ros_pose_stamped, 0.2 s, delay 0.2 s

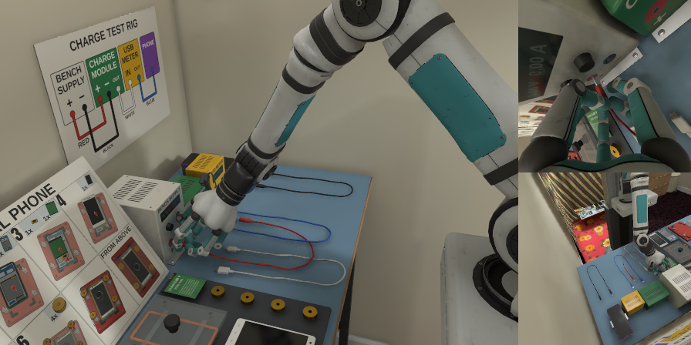R 689 -128 42, 57 31 -76, -82 25 -51, 1, tips 0 1 127, 18 -6 146, 9 9 133, -9 8 133, -18 -6 146. Base. Camera 272 520 647, 30 -81 -50, -94 -33 -4
pose: {position: {x: 0.6891, y: -0.1281, z: 0.0415}, orientation: {x: -0.609, y: 0.714, z: -0.072, w: 0.338}}
gripper: {position: 0.0010}
thumb: {thumb_x: 0.0000, thumb_y: 0.0010, thumb_z: 0.1268}
index: {index_x: 0.0179, index_y: -0.0056, index_z: 0.1465}
middle: {middle_x: 0.0088, middle_y: 0.0086, middle_z: 0.1326}
ring: {ring_x: -0.0090, ring_y: 0.0081, ring_z: 0.1327}
little: {little_x: -0.0176, little_y: -0.0058, little_z: 0.1464}
base: {forward: 0.0000, left: 0.0000, turn_left: 0.000}

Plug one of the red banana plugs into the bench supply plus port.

pose: {position: {x: 0.6959, y: -0.1280, z: 0.0439}, orientation: {x: -0.599, y: 0.711, z: -0.091, w: 0.358}}
gripper: {position: 0.0000}
thumb: {thumb_x: 0.0000, thumb_y: 0.0026, thumb_z: 0.1260}
index: {index_x: 0.0176, index_y: -0.0054, index_z: 0.1463}
middle: {middle_x: 0.0020, middle_y: 0.0036, middle_z: 0.1259}
ring: {ring_x: -0.0019, ring_y: 0.0022, ring_z: 0.1261}
little: {little_x: -0.0173, little_y: -0.0056, little_z: 0.1463}
base: {forward: 0.0000, left: -0.0001, turn_left: 0.000}
